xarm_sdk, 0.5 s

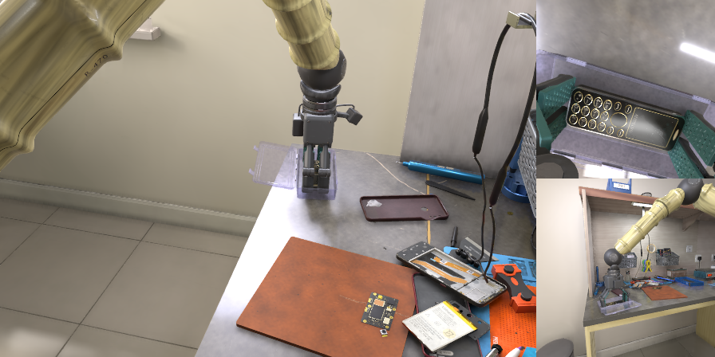R 822 -365 11, 0 0 -100, -91 -42 0, 104. Camera -14 -713 563, 74 41 -53, 48 -88 0
arm.set_servo_cartesian([821.6, -364.8, 10.6, -179.8, 0.1, -65.3])
arm.set_gripper_position(786)

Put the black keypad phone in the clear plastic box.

arm.set_servo_cartesian([821.6, -364.7, 8.4, -179.9, 0.2, -65.8])
arm.set_gripper_position(850)
